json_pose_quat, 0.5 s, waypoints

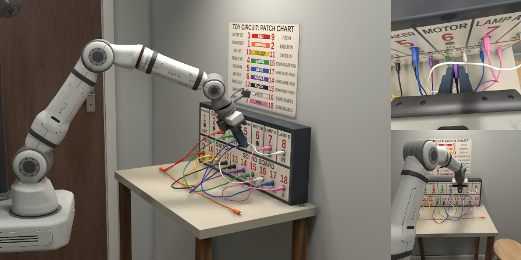R 741 0 174, 47 14 -87, 29 -96 0, 11. Base. Camera 327 -1771 592, 14 97 -20, 99 -14 1
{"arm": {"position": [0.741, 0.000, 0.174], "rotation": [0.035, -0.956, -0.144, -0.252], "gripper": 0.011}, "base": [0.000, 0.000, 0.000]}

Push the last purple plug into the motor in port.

{"arm": {"position": [0.760, 0.011, 0.174], "rotation": [0.045, -0.952, -0.171, -0.251], "gripper": 0.000}}
